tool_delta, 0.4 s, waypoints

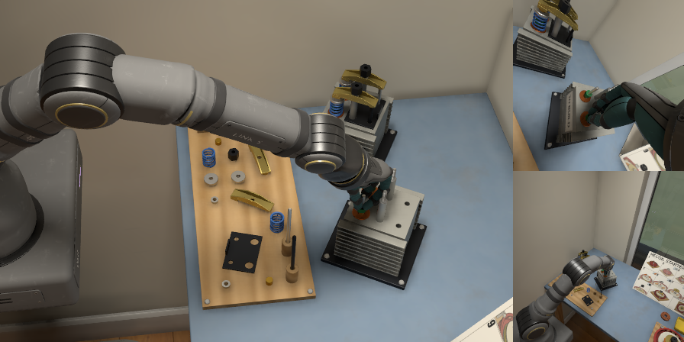R 161 953 737, -5 100 -2, 89 5 46, 0, tips 13 32 105, 19 43 104, 5 42 104. Base. Camera 1071, 0 77 64, 100 0 0

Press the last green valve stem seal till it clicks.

R499498498502500500500t501509497i500501501m500500500 B500500500
